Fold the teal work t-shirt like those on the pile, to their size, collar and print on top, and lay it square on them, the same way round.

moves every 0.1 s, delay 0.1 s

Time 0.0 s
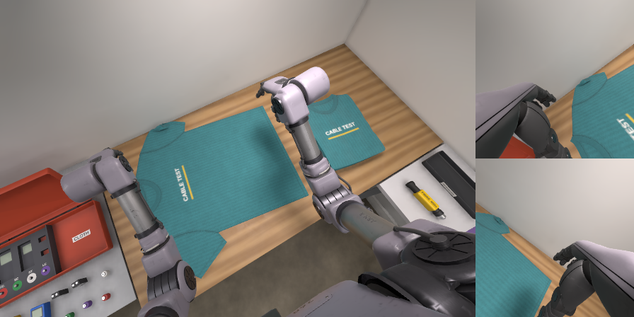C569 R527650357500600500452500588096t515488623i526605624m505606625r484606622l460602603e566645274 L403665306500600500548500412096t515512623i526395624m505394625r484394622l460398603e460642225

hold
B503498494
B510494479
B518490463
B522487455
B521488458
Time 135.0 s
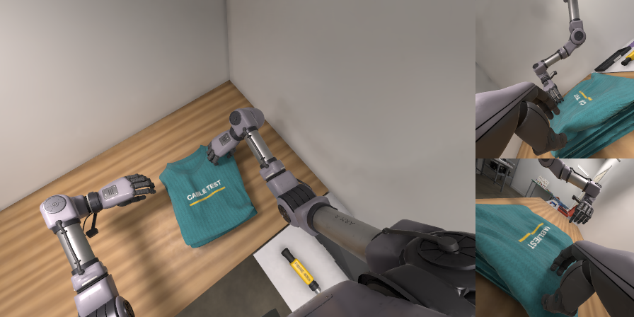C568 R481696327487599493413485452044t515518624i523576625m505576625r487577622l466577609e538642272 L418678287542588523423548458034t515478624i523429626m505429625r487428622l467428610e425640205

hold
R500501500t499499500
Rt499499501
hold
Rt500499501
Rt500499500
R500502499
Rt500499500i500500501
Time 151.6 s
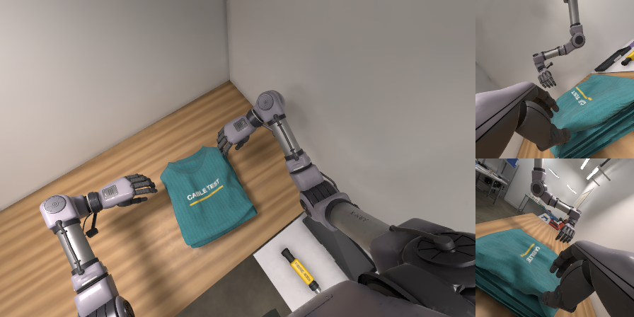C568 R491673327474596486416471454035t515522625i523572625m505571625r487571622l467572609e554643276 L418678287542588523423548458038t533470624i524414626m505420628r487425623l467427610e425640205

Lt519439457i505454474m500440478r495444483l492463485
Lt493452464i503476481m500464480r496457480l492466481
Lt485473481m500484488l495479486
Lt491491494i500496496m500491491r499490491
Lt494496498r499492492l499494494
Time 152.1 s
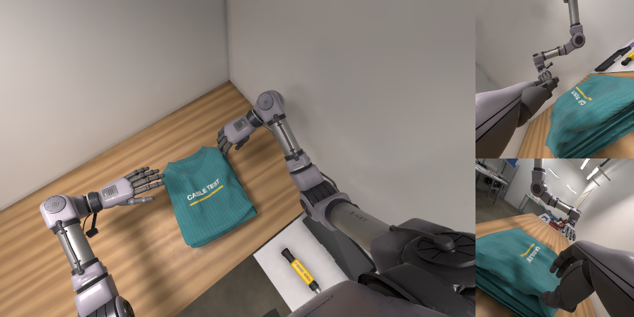C568 R491673327474596486416471454035t515522625i523572625m505571625r487571622l467572609e554643276 L418678287542588523423548458028t560399576i530359599m505353608r481362604l457383591e425640205

Rt504502500i500504501m500501501 Ll499495495
Rt528516497i502520500m500513504r500505501l500501500 Lm500498498
Rt548536485i505549490m500536503r498517502l498509499
Rt546554468i506556480m500566487r495549494l495522496
Rt519561457i505544477m500563476r494561480l492538485
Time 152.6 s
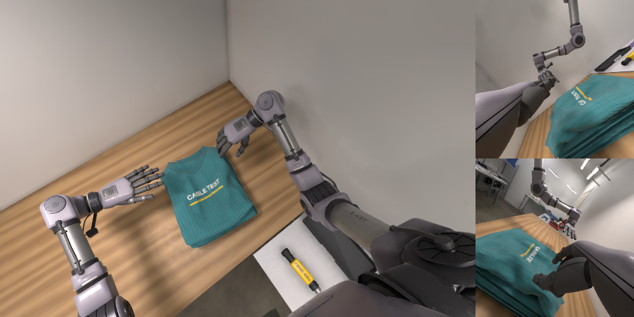C568 R491673327474596486416471454042t555545618i526607622m505597630r486583624l466577609e554643276 L418678287542588523423548458030t556396575i530357597m505346602r480355597l456378585e425640205

Rt491549464i503524481m500541476r495549476l492537480
Rt484528480i501511489m500516486l494526481
Rt491509493i501506494m500506493r499509491
Rt495503498m500503497r500504496l499505495
R500502499 L502501500
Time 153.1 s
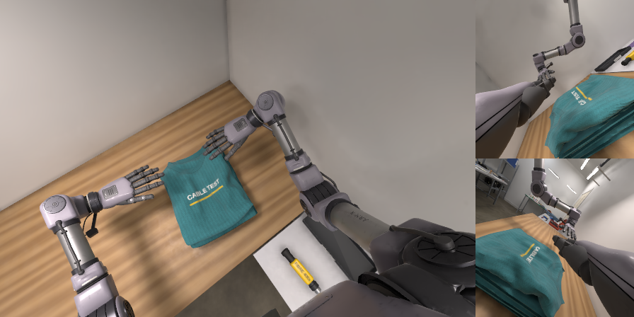C568 R491673327474596486416471454030t558602575i530643597m505652603r480643599l456621586e554643276 L418678287542588523423548458030t556396575i530357597m505346602r480355597l456378585e425640205

R499506496500500501500i500501499r500501499 L505505500
R499511493499500502500i500501498 L508509499500500501500
R499513491499500502500 L509511498
R499514490499500503500 L511513499
R499516489498500503500i500501498 L512515498
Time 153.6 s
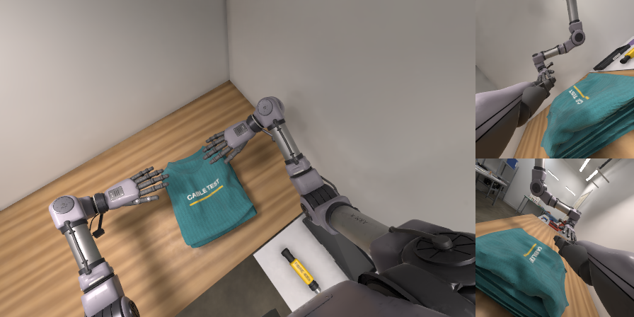C568 R491678324472595485417468454030t555604575i530643598m505653602r480644598l456622585e555644273 L421682287541588523423548458030t556396575i530357597m505346602r480355597l456378585e428641205

R499517489498500503500i500501498 L514515498499500500500
R499518488498500503500i500502497 L514515499
R499519487498500504500i500502497 L514517499
R499520486498500504500 L515518498
R499521486498500504500 L516518498
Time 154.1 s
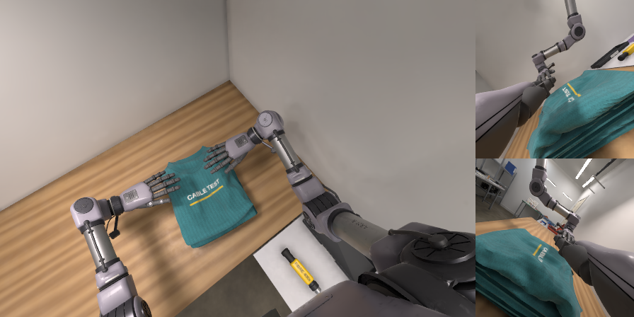C568 R490688318466592481419461455029t555604575i530641600m505653602r480644598l456622585e556646268 L429691286542588523423547457030t556396575i530357597m505346602r480355597l456378585e434644204

R498521487498500504500 L516518498500500501500
R498520487498500503500 L516518498
R499520487499500503500 L515517498
R499520489499500503500 L512517498
R499519493 L508518499
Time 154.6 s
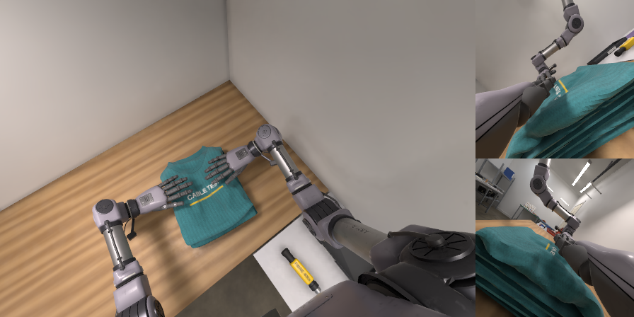C568 R489699310460589478422454457029t555604575i530641600m505653602r480644598l456622585e557648264 L437701285541588523422547457030t556396575i530357597m505346602r480355597l456378585e441646204

R499519497 L504518500
R499518499 L502516500
R500516499 L501515500
R500514499 L501513499
R500510499 L500509499
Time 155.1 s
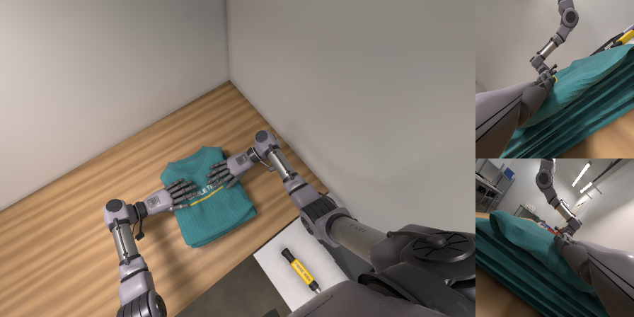C568 R489709309459588477423453457029t555604575i530641600m505653602r480644598l456622585e555647265 L439710285541588523423547457030t556396575i530357597m505346602r480355597l456378585e441646207

L500504500
L500501500
R500500500
Ri500503495
Ri501504495
R500501500i501504494 L500501500
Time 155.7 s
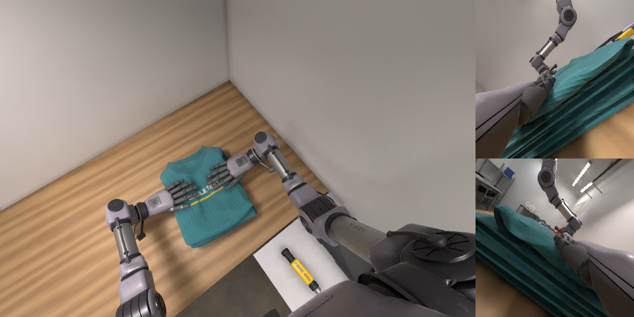C568 R489710308459589478423453457029t555604575i530641600m505653602r480644598l456622585e554647265 L439711285541588523422547457030t556396575i530357597m505346602r480355597l456378585e441645208

R500503500i500503496 L500503500
R500504500i500502498 L500504500
R500504500 L500504500
R500504500i500502497 L500504500
R500504500i500501498 L500504500
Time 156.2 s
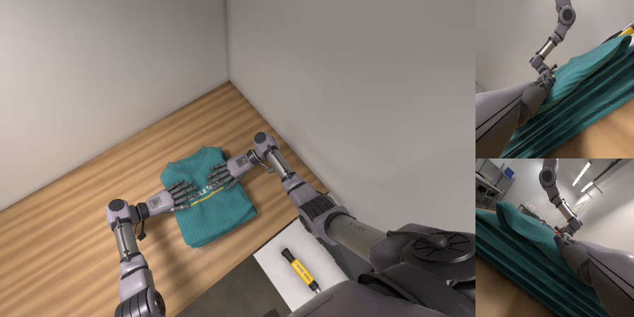C568 R489712308459588478423453457030t555604575i530644596m505653602r480644598l456622585e554647266 L439713285541588523423547457030t555396575i530357597m505346602r480355597l456378585e441645209

R500504500i500500499 L500504500
R500504500i500499501 L500504499
R500504499 L500504499l500501500
R501504499i500499502 L500504499
R501504499i500499502 L500504499
